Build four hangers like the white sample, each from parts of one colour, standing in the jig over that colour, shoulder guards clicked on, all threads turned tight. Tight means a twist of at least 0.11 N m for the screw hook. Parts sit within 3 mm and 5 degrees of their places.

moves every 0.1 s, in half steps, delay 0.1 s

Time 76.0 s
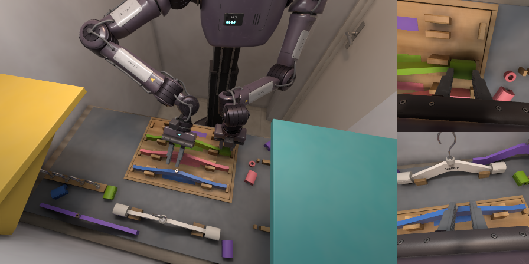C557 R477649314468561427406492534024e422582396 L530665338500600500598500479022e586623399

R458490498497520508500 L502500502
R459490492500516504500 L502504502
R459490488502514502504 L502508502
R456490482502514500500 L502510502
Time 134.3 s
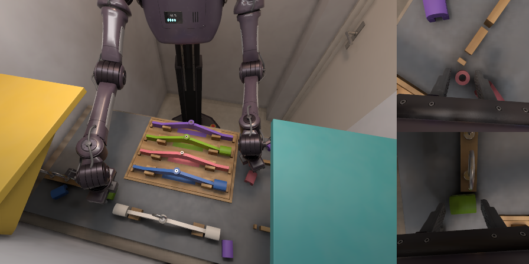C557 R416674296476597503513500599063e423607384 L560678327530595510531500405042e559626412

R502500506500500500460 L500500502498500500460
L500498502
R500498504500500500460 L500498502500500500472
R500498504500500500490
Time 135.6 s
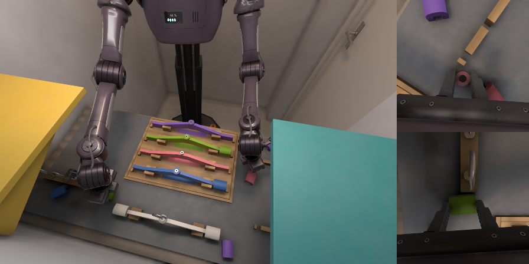C557 R416675296476597503513500599047e423607384 L560678327530595509531500405024e558626412

L474460501500516500500
L452458500500530500500
L426458499500548500500
L406458501502560502500
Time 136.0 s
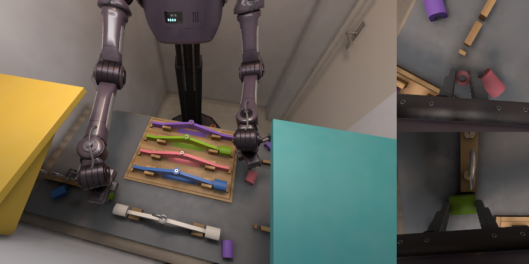C557 R416675296476597503513500599047e423607384 L552669326531595504513500401024e557627412

L396458500502564502500
L392458500500564500500
L392460502500566500500
L392464502500566502500e454500492
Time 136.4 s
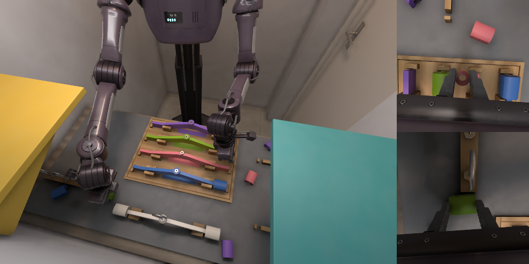C557 R416675296476597503513500599047e423607384 L532661326529595491470500405024e553627412

L392468504500566502500e450498492
L390470506500566500500e452496490
L396470506498562500500e454494490
L406474507500558502500
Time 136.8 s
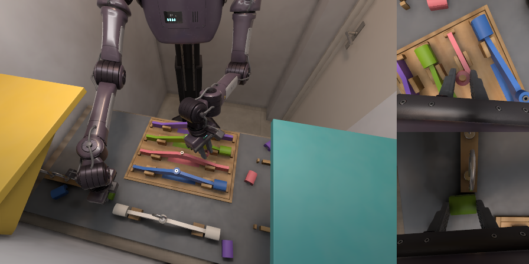C557 R416675296476597503513500599047e423607384 L504653327520595476422500437024e540627411

L424484505500548502500
L442494506500536500500
L464508505500524500500
L482516503500512502500
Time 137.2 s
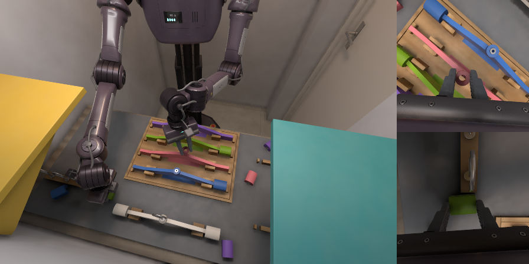C557 R416675296476597503513500599047e423607384 L489650327512595471407500464024e535626410

L496512504
hold
L502498502500500500500
hold
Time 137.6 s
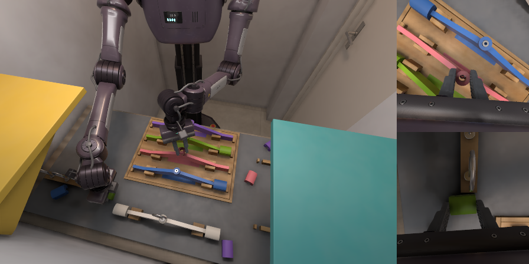C557 R416675296476597503513500599047e423607384 L486653328509595471405500470024e535626410

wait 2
L504500502
hold
L504498502
hold
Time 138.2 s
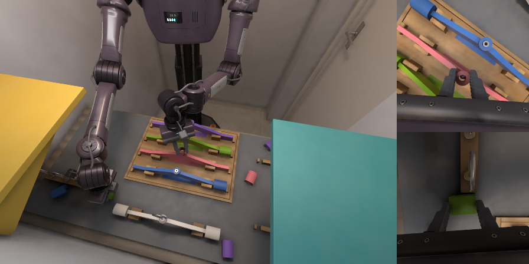C557 R416675296476597503513500599047e423607384 L487653327509595471405500469024e535626410

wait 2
L500504502
L500508502
L502508502
L502506502
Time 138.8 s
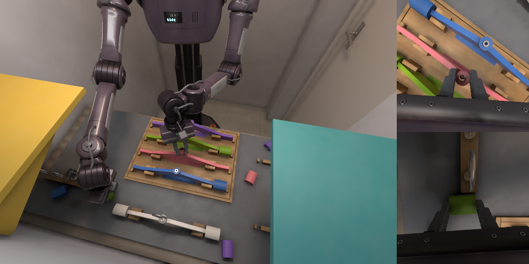C557 R416675296476597503513500599047e423607384 L486654327509595471405500469024e535626410

L502504498
L502502496
L504500500
L508498506
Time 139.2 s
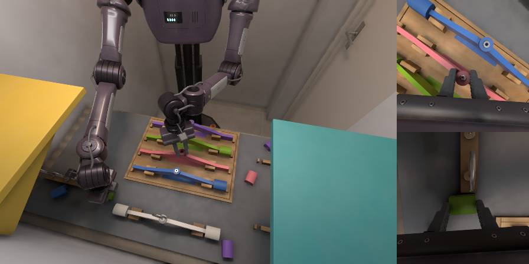C557 R416675296476597503513500599047e423607384 L486655327509595471405500469024e536626410

L506498510
L502500510
L496500504
L494500500
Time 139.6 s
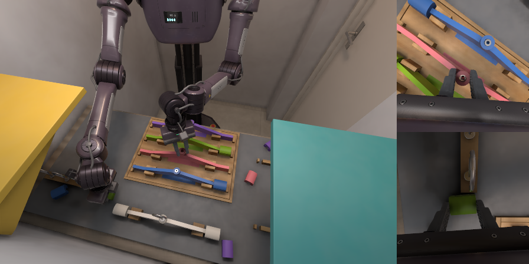C557 R416675296476597503513500599047e423607384 L487655328509595470405500469024e536627411

L498502500
L504506500
L506512502
L504514502
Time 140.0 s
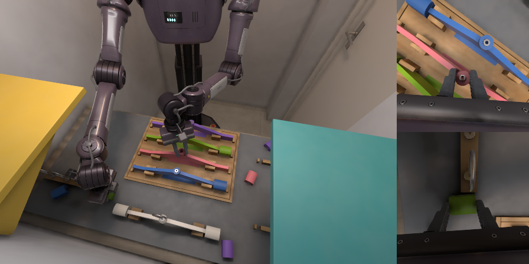C557 R416675296476597503513500599047e423607384 L486656327509595471405500469024e537626410

L504510502
hold
hold
R502484504 L502502502500500500514
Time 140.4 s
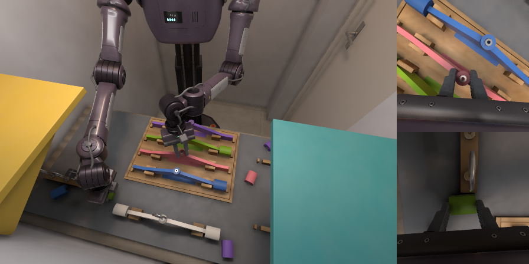C557 R416675296476597503513500599047e423607384 L486658327509595470405500469024e537626410

R504472506500498500500
R508468512500494500500
R511470520500488500500
R519472533500476500500
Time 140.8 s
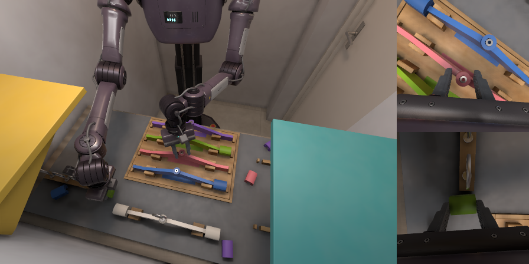C557 R417669298476597503510500600047e422609386 L486658327509595470405500469038e537626410

R528474547500466500500 L502494504
R536476561502458500500 L502482506
R539478569502452500500 L504470506500498500500
R545476578500446500500 L512468504500490504500
